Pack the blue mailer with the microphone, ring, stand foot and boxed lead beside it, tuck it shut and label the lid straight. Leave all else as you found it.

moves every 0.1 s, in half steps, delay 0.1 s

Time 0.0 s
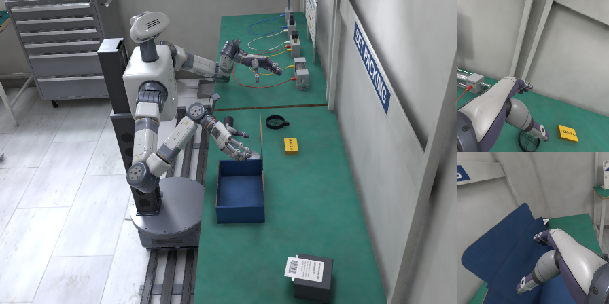C538 R498754585586550497502492400096t515488623i521606624m504606625r487607622l472604602e398779575 L527755711539553425409510459096t515512623i521394624m504394625r487393622l472396602e470792793

hold
R500498500 L500498500
R500492500e500492500 L500492500e500492500
R500486500e500484500 L500484500e500484500
R500478500e499478501 L500478500e500478500
R500470500e500472500 L500472500e499470501
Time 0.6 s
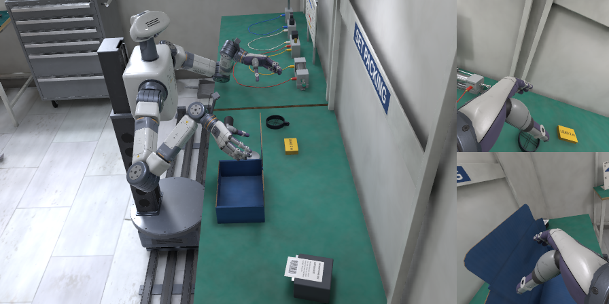C538 R498752585586550497502492400096t515488623i521606624m504606625r487607622l472604602e398776575 L527752711539553425409510459096t515512623i521394624m504394625r487393622l472396602e470789793

R500462500e500462500 L500464500e499462501
R500458500e500456500 L500456500e500456500
R500452500e501452499 L500450500e503454497
R500444500e504448496 L500444500e507450496
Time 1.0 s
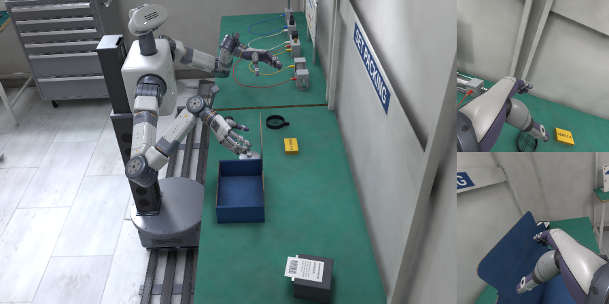C538 R498745585586550497502492400096t515488623i521606624m504606625r487607622l472604602e398770575 L527746711539553425409510459096t515512623i521394624m504394625r487393622l472396602e470783793

R500450500e503454497 L500452500e504454499
R500458500e500458500 L500458500e500458500
R500458500e500458500 L500458500e500458500
R500458500e500460500 L500460500e500460500
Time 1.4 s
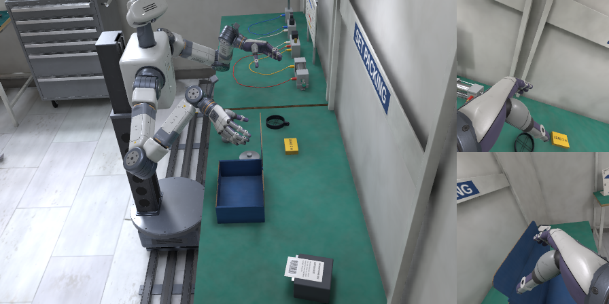C538 R498734585586551497502492400096t515488623i521606624m504606625r487607622l472604602e399760575 L527735711539553425409510459096t515512623i521394624m504394625r487393622l472396602e471773793

R500458500e500460500 L500460500e500460500
R500462500e499462501 L500462500e499460501
R500458500e500458500 L500458500e500458500
R500460500e500458500 L500458500e500460500
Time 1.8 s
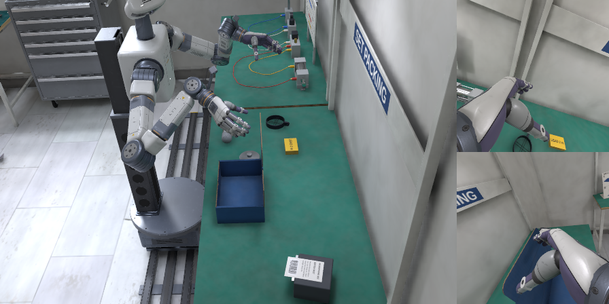C538 R498725585586550497502492400096t515488623i521606624m504606625r487607622l472604602e399751575 L527726711539553425409510459096t515512623i521394624m504394625r487393622l472396602e471764793

R500460500e500460500 L500458500e500460500
R500460500e499460501 L500460500e500460500
R500460500e499460501 L500460500e499460501
R500456500e500456500 L500458500e500458500
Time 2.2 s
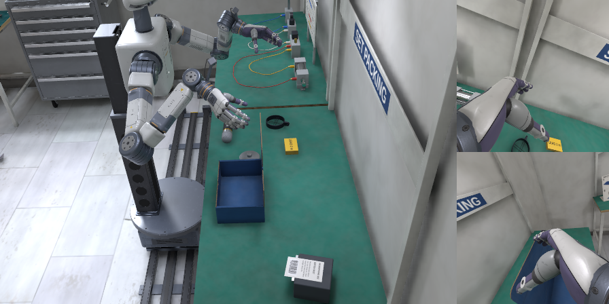C538 R498717585586551497502492400096t515488623i521606624m504606625r487607622l472604602e399742575 L527717711539553425409510459096t515512623i521394624m504394625r487393622l472396602e471755793

R500456500e500458500 L500458500e500458500
R500458500e500458500 L500458500e500458500
R500462500e499460501 L500460500e499460501
R500458500e500458500 L500458500e500458500
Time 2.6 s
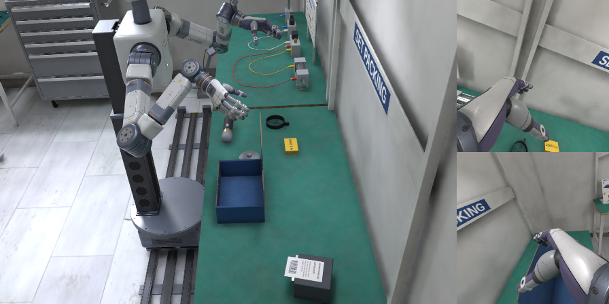C538 R498708585586550497502492400096t515488623i521606624m504606625r487607622l472604602e399733575 L527709711539553425409510459096t515512623i521394624m504394625r487393622l472396602e471746793

R500456500e500458500 L500458500e500458500
R500458500e500460500 L500460500e500458500
R500458500e500458500 L500458500e500458500
R500460500e499458501 L500458500e500458500
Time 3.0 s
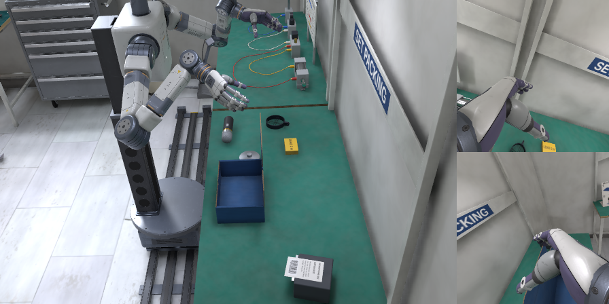C538 R498699585586550497502492400096t515488623i521606624m504606625r487607622l472604602e399724575 L527700711539553425409510459096t515512623i521394624m504394625r487393622l472396602e471738793

R500458500e499458501 L500458500e500458500
R500458500e500458500 L500458500e500458500
R500458500e500458500 L500458500e500458500
R500460500e500460500 L500460500e500460500
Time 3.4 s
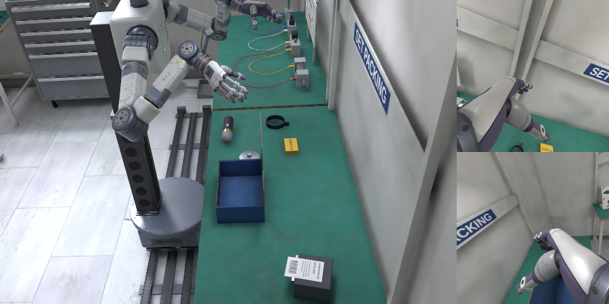C538 R498689585586550497502492400096t515488623i521606624m504606625r487607622l472604602e399713575 L527690711539553425409510459096t515512623i521394624m504394625r487393622l472396602e471726793

R500460500e500460500 L500462500e500460500
R500460500e500460500 L500460500e500460500
R500458500e500460500 L500458500e500458500
R500458500e500460500 L500458500e500458500
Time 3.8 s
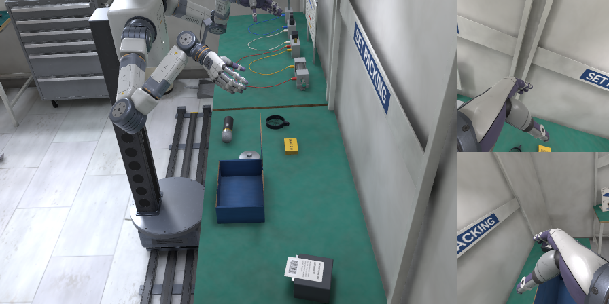C538 R498682585586551497502492400096t515488623i521606624m504606625r487607622l472604602e399707575 L527682711539553425409510459096t515512623i521394624m504394625r487393622l472396602e471720793

R500460500e500458500 L500458500e500460500
R500460500e500458500 L500458500e500460500
R500462500e499462501 L500462500e499460501
R500468500e496466504 L500468500e494464503
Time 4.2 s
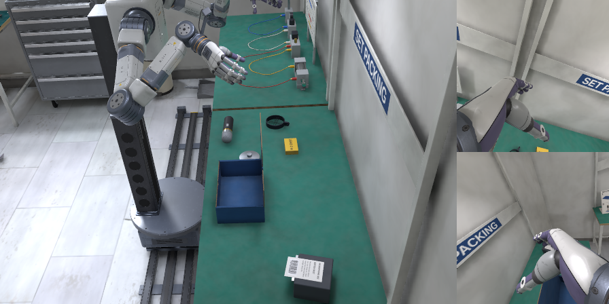C538 R498672585586551497502492400096t515488623i521606624m504606625r487607622l472604602e399696575 L527672711539553425409510459096t515512623i521394624m504394625r487393622l472396602e471709793

R500476500e496472504 L500476500e493472504
R500484500e497482503 L500484500e496482501
R500492500 L500492500e500492500
hold
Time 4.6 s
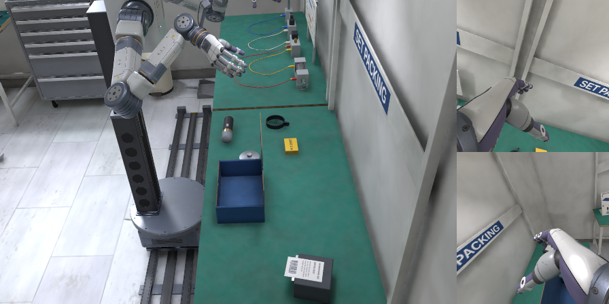C538 R498667585586550497502492400096t515488623i521606624m504606625r487607622l472604602e398692576 L527668711539553425409510459096t515512623i521394624m504394625r487393622l472396602e470705793

hold
hold
hold
hold
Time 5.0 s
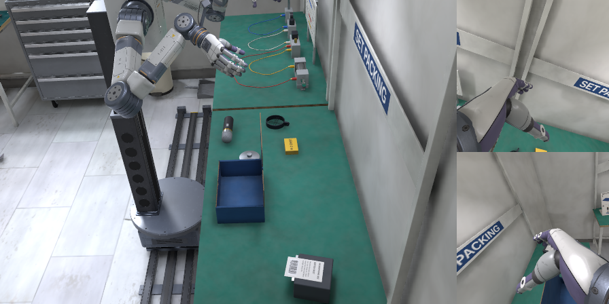C538 R498667585586550497502492400096t515488623i521606624m504606625r487607622l472604602e398692575 L527668711539553425409510459096t515512623i521394624m504394625r487393622l472396602e470705793

B500497498
B500489493
B500479487
B500469481
B501459474
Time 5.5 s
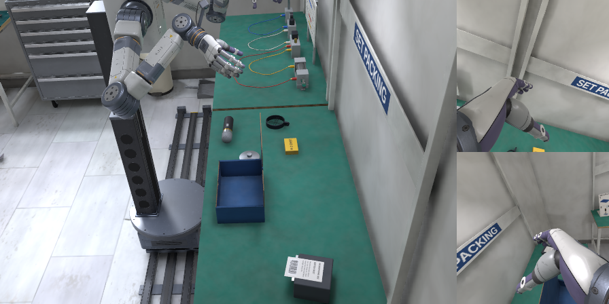C538 R496667580586550495499491400096t515488623i521606624m504606625r487607622l472604602e395692571 L527668706538553424408509461096t515512623i521394624m504394625r487393622l472396602e472705787

B502450469
B503444465
B505439462
B508436460
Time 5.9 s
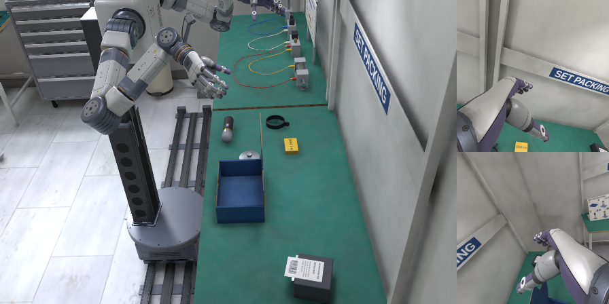C538 R483667548585550488490492401096t515488623i521606624m504606625r487607622l472604602e382692550 L526668670531553421405510470096t515512623i521394624m504394625r487393622l472396602e478705758

B510435460
B511435460
B513438461
B514443463
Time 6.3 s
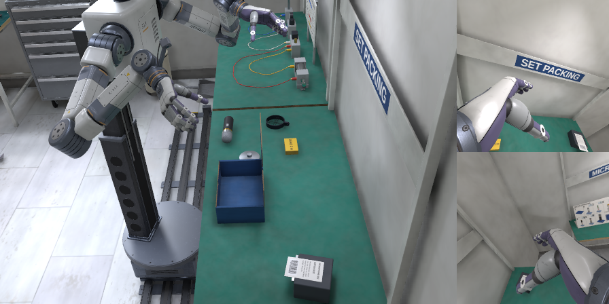C538 R464667508583550477478492403096t515488623i521606624m504606625r487607622l472604602e364692522 L522668624521553418402510482096t515512623i521394624m504394625r487393622l472396602e485705717

B514449467
B513456471
B512463476
B510473482
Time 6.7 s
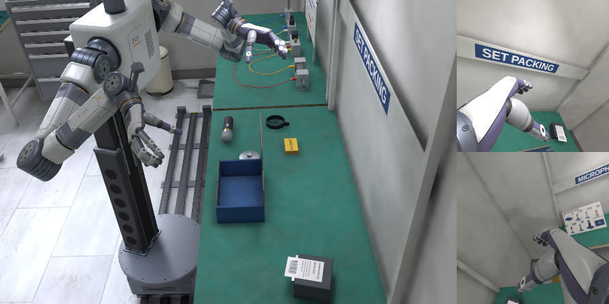C538 R447668475581551469468492405096t515488623i521606624m504606625r487607622l472604602e350692501 L517668585512554416401510492096t515512623i521394624m504394625r487393622l472396602e490705682

B506482488
B503492494
hold
hold
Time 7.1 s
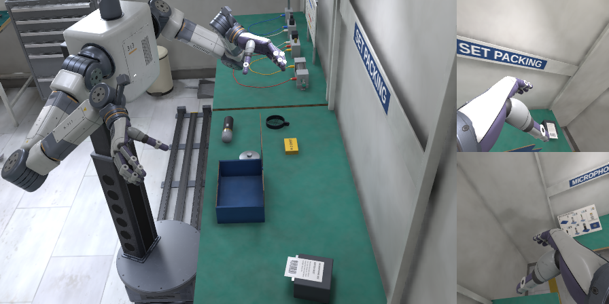C538 R440668463579551466465492407096t515488623i521606624m504606625r487607622l472604602e344692493 L514668569509554416401510496096t515512623i521394624m504394625r487393622l472396602e492705668

hold
hold
hold
hold
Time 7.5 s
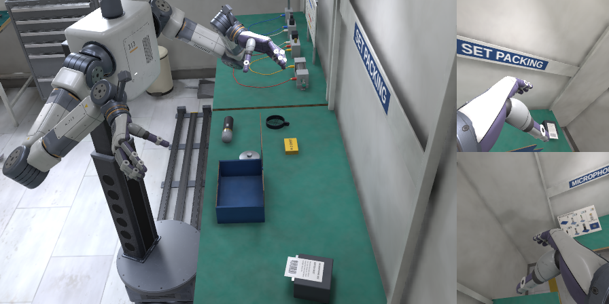C538 R441667466579550465465492407096t515488623i521606624m504606625r487607622l472604602e344692493 L515668572509553416401510496096t515512623i521394624m504394625r487393622l472396602e492705669

hold
hold
hold
E512502
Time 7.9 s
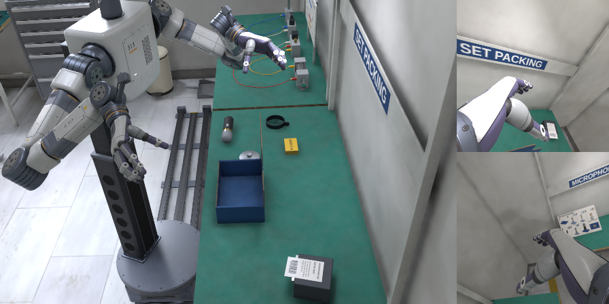C538 R441667465579550465465492407096t515488623i521606624m504606625r487607622l472604602e344692493 L515668571509553416401510496096t515512623i521394624m504394625r487393622l472396602e492705668

E537506
E571512
E603517
E627521
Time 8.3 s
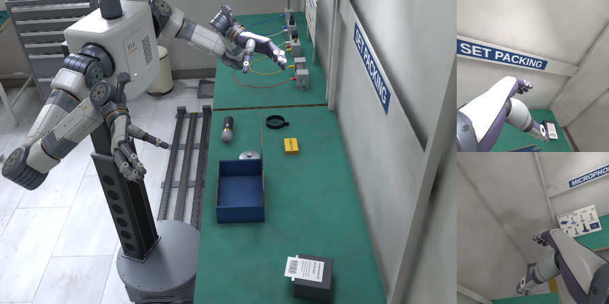C538 R441667464579550465465492407096t515488623i521606624m504606625r487607622l472604602e344692493 L515668571509553416401510496096t515512623i521394624m504394625r487393622l472396602e492705668

E640523
E640523
E628521
E603517
